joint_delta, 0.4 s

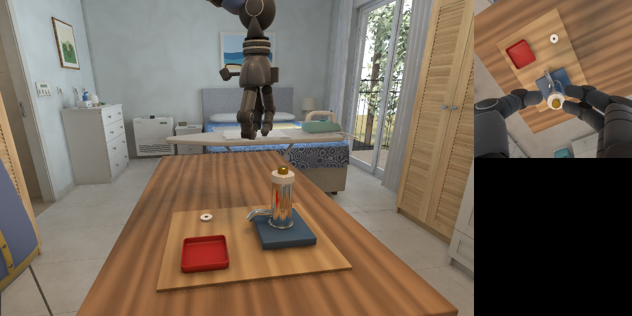R joints 138 2 -121 81 -71 52 99, 771 105 1080, 0 0 -100, 43 90 0, 33, tips 0 -28 159, 15 27 160, -15 27 160. Torso joints 449. Base. Camera 699 -468 1197, 5 96 -28, 100 -5 -1

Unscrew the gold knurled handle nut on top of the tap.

R477484479451490500557501t500500500i500500500m500500500 B500500500
